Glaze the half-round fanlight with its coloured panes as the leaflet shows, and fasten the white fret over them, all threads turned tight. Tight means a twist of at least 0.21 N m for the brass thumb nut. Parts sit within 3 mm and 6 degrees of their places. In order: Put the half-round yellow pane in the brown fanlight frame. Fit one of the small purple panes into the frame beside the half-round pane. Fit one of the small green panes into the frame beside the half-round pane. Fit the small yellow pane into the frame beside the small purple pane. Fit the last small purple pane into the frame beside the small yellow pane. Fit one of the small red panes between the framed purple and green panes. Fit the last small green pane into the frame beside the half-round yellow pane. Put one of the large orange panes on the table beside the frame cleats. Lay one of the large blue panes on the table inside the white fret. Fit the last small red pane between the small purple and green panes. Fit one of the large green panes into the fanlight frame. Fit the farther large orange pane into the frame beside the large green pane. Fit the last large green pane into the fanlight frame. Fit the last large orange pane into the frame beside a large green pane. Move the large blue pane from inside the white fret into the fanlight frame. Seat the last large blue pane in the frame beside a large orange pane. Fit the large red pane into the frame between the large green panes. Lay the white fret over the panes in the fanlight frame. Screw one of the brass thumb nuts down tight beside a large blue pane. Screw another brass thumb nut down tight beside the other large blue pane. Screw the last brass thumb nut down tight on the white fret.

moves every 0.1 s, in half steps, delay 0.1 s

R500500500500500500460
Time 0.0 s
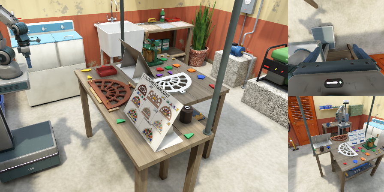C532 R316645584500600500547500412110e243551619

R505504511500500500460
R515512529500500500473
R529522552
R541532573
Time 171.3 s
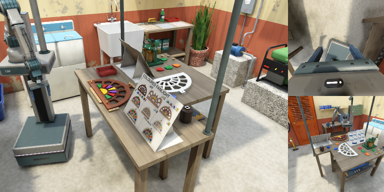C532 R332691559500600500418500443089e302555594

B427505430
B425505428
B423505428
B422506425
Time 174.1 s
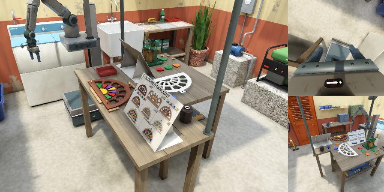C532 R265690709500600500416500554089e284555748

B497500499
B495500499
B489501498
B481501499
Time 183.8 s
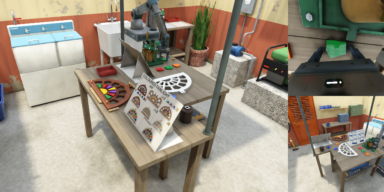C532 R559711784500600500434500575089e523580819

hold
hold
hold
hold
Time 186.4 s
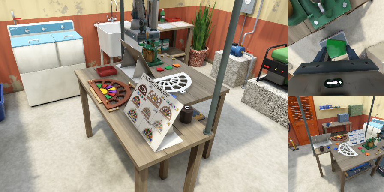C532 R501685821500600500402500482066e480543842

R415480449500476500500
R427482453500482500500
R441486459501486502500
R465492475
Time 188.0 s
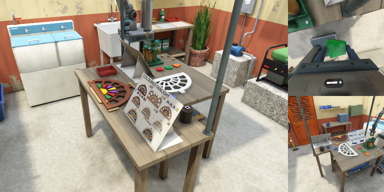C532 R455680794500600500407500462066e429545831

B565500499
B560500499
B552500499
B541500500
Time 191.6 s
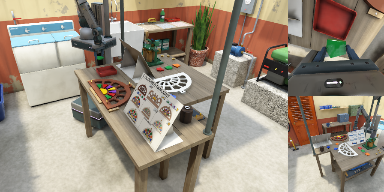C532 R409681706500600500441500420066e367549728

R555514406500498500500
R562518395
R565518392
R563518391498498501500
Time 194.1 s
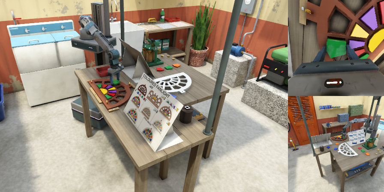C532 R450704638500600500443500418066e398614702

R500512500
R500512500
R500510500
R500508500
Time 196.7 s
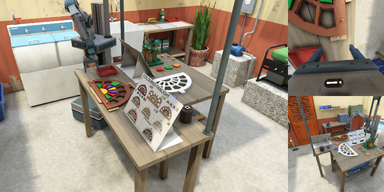C532 R397692662500600499410500457089e360569711

R394498549500528500500
R399498546500524500500
R407496543500520500500
R419496537502514499500
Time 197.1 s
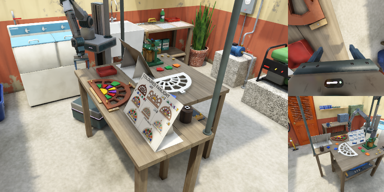C532 R373691673500600499403500478089e347559719

R434498531502510499500
R461500516
R485500507501502502500
hold
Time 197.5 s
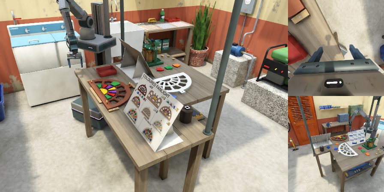C532 R362691678500600500401500484089e342558722

hold
R500500500 B499500499
B495500493
B488500480
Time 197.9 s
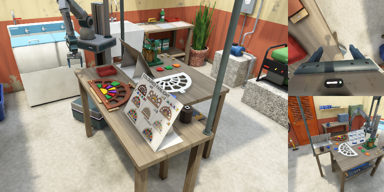C532 R362691679500600500401500484089e343557722

B478501464
R499498502500502500500 B469501449
R497498503 B462502439
B457503431
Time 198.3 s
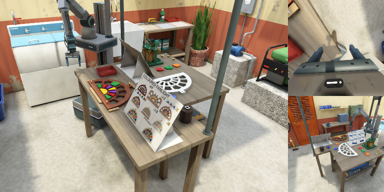C532 R354691689499600500400499495089e339557736

R498500501 B453503424
B451504422
B451503423
B453503426
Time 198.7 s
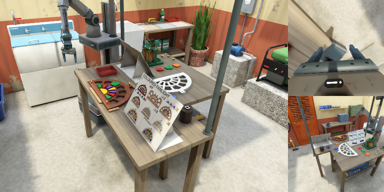C532 R340691711500600500401499517089e336558761

B457503434
B464502441
B471502454
B480501469
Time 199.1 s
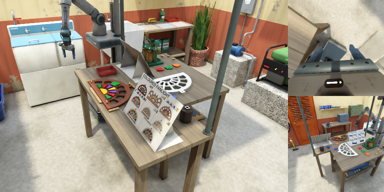C532 R333691732499600500406499535089e338558781

R501500498 B489501484
R503500497 B495500497
B492500501
B484500501
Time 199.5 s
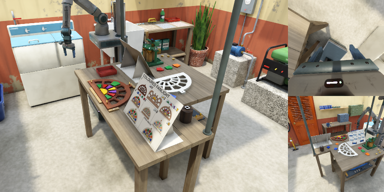C532 R333691737500600500408500539089e339557784

B473500500
B464500501
B456500501
B449500502
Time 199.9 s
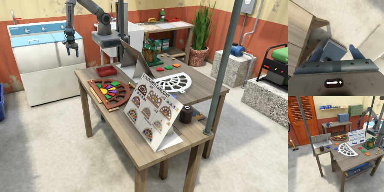C532 R343691742500600500408500539089e352558791

B443500502
B437500502
B432500502
B428500502
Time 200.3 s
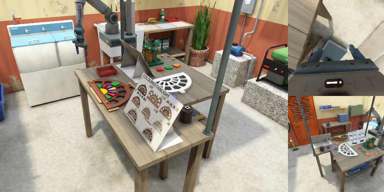C532 R364691753500600500408500539089e374558802

B426500502
B425500502
B425500502
B426500501
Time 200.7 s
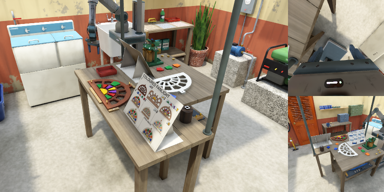C532 R391691768500600500408499538089e401557817

B428500501
B431500501
B435500502
B440500501
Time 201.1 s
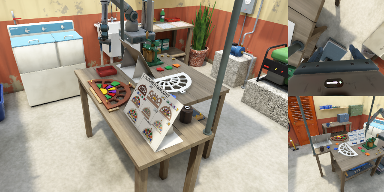C532 R417691782499600500407499538089e426557830

B446500501
B454500501
B462500501
B470500501
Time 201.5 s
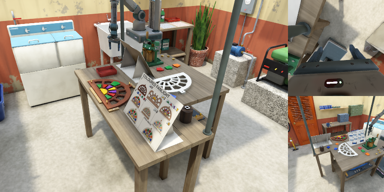C532 R434691791499600500407499538089e440557838

B479500500
B488500500
hold
hold
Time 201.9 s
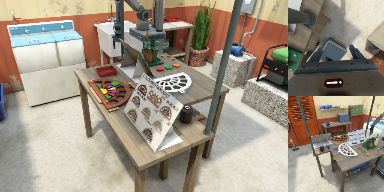C532 R443691795499600500407499537089e448557842

hold
hold
hold
R500478500 B500500500
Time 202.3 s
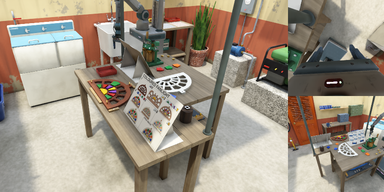C532 R442691795499600500407499537089e448557843

R500452500
R501420502
R502398501
R504380499
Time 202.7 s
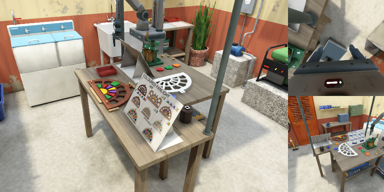C532 R442679795499600500407499537089e452549850

R511372496
R534378489
R561392481
R589422470499494498500
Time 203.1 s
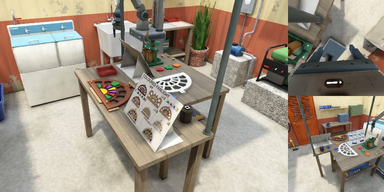C532 R447655794499600500407499537089e463538861

R608452463499488498500e541484496
R619478459502482499500e529496479
R621492457502478499500
R621500457500476500500
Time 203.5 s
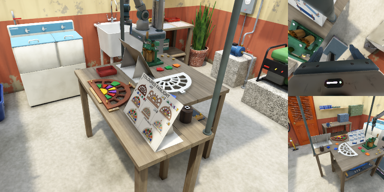C532 R468646787499600500404499528089e471536857

R619502459499474498500
R618500462499472498500
R617500460500472500500
R617500460500470500500
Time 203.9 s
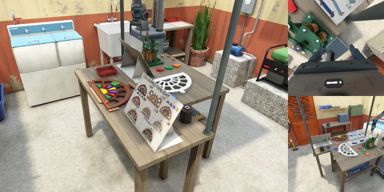C532 R493646778500600500400500510089e476539848

R617500460500470500500
R616500462499470498500
R616500462499470498500
R615500460499468498500
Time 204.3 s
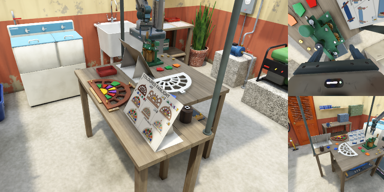C532 R516646770500600500401500489089e482544837

R615500460500468500500
R616500462498470501500
R616498462498470501500e551546442
R615498460499472498500
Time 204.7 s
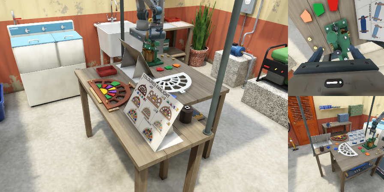C532 R540646762499600500405499467089e492552825

R615500460499472498500
R620502461500474500500
R620504461500476500500
R618518462499478498500
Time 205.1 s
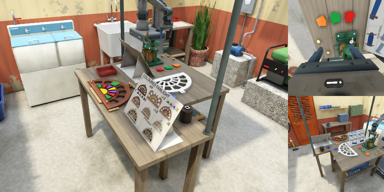C532 R564646754500600501413500450089e508564814

R610538462498482499500
R591572470498488501500
R568600477498492501500
R536622487
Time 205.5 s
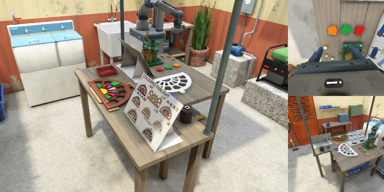C532 R585656747499600501420500440089e525581807

R512628492e513570475
R501628498
R499624498
R499608498
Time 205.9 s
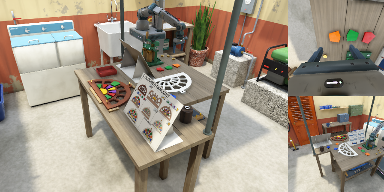C532 R588682746500600500420500439089e528596803

R498592499
R498574501
R500560500
R500532500
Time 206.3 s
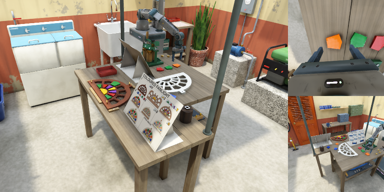C532 R588700746500600500420500439089e530605801

R500512500
hold
hold
R504512505
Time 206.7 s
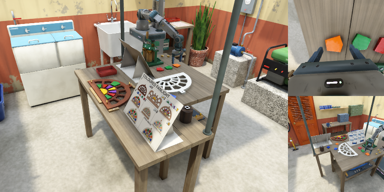C532 R588703746500600500420500439089e530606801

R507524508500502500500
R506534506
R502532501
R500528500
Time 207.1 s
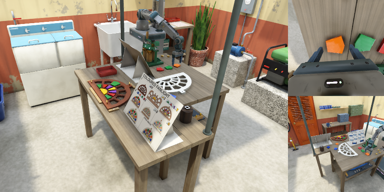C532 R589708747500600500420500440089e532610801

R500518500
R501510502
hold
hold
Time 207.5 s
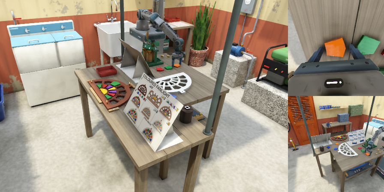C532 R589711747500600500420500440089e532612801

R498500501500500500466
hold
hold
hold
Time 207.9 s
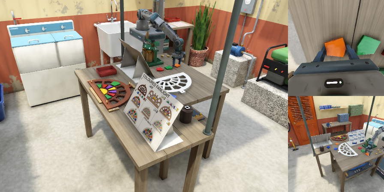C532 R589711747500600500420500440066e532612801

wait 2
R500478500
R500452500
R500418500
R501398502e481436506
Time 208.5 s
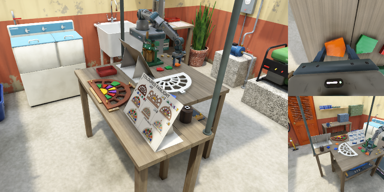C532 R589705747500600500420500440066e531606801

R501378502e480430508
R499370502
R500366500
R499366502
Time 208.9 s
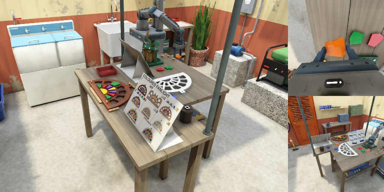C532 R589681747500600500420500440066e528591804

R487370506502504499500
R472374511500508500500
R445394519500514500500e444422523
R420416527500520500500
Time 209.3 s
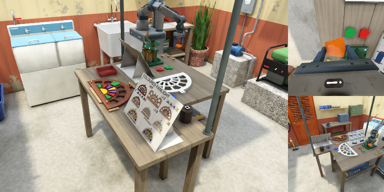C532 R585655748500600499418500443066e521575809

R397450532502526499500
R388474537502530499500
R386492539502532501500
R386498537501534502500
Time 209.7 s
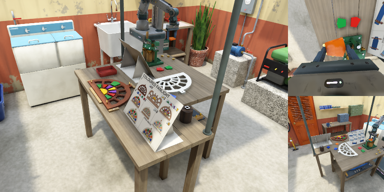C532 R565646755500600500409500459066e504560817

R386500537500534500500
R388500537500536500500
R390498536500538500500
R392498535500538500500e449460553
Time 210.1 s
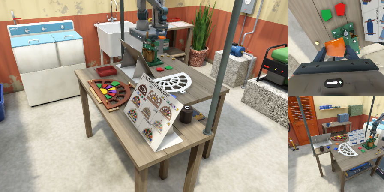C532 R542646762500600500401500483066e492549828

R390498536500538500500e451464553
R390500536502538499500
R392500537502540499500
R392500537501540502500
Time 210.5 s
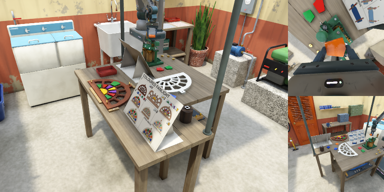C532 R520646770501600500401501510066e483542839

R392498535501538502500
R390498536500538500500
R390498536500536500500
R388498539500536500500
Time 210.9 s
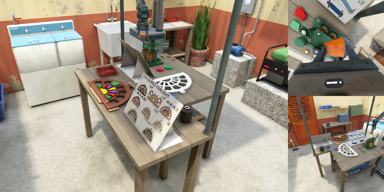C532 R501646776500600500406500534066e480538847

R388500539500534500500
R386500537500534500500
R384500538501532502500
R383500540501530502500
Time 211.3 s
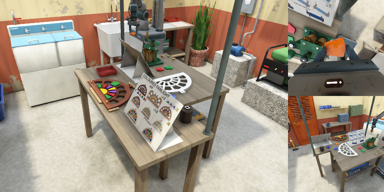C532 R475646784500600500419501559066e475535857

R385510540500526500500
R386526537500522500500
R397556532e442526495
R418586525
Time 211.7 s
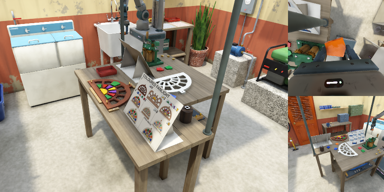C532 R452649792500600500430500572066e466537860

R448612516
R475622508501500502500
R494620502
R500610500
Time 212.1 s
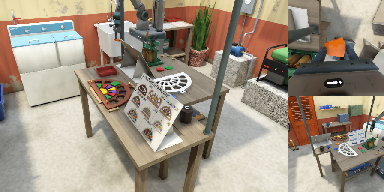C532 R442672795500600500431500572066e455547850

R502594499
R502576499
R502544499
hold
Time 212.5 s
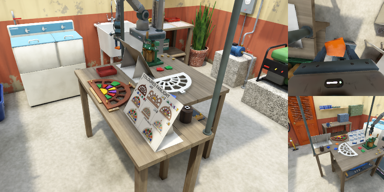C532 R442690795500600500431500572066e452556840

hold
R500498500
hold
B504500500
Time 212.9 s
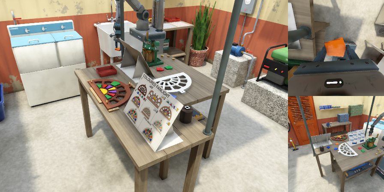C532 R442691795500600500431500572066e452556840

B512500500
B522500500
B531500500
B539500499
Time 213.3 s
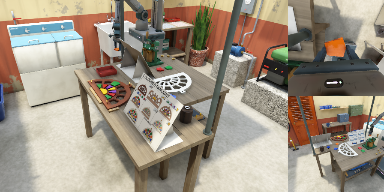C532 R437691792500600500431500572066e445556836

B547500499
B554500499
B560500500
B565500499
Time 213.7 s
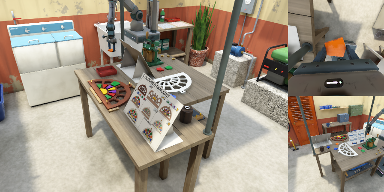C532 R423691784500600500431500572066e432556829

B569500499
B572500499
B574500500
B576500500
